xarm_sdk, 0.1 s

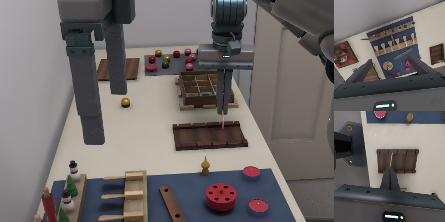R 416 -8 70, 1 -1 -100, 100 3 1, 2. L 583 433 302, 0 0 -100, 0 -100 0, 128. Base. Camera 438 910 563, 11 -87 -48, -99 -12 -3
right.set_servo_cartesian([415.7, -8.1, 70.5, 179.4, 0.7, 91.7])
right.set_gripper_position(11)
left.set_servo_cartesian([582.9, 432.7, 302.1, 179.9, 0.1, 0.0])
left.set_gripper_position(850)
base.move(0.0, 0.0, 0.0)

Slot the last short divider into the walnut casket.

right.set_servo_cartesian([426.5, -55.4, 83.3, 177.7, 2.4, 71.0])
right.set_gripper_position(0)
left.set_servo_cartesian([582.9, 432.6, 302.3, 179.9, 0.1, 0.0])
